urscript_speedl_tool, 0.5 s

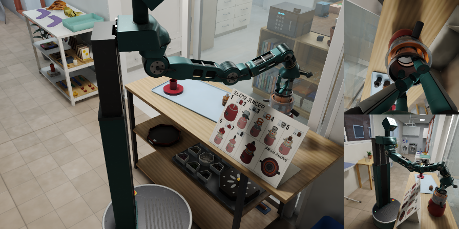R 561 821 1396, 0 100 0, -84 0 -54, 48, tips 0 35 135, 29 17 164, -24 14 163. Base. Camera 1060, 0 56 83, 100 0 0

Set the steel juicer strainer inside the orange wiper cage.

speedl(in_tool([0.006, 0.004, 0.060, 0.00, 0.00, 0.00]), a=5)
rq_move(128)
set_thumb([0.000, 0.000, 0.000])
set_index([0.000, 0.000, 0.000])
set_middle([0.000, 0.000, 0.000])
set_base([0.000, 0.000, 0.000])
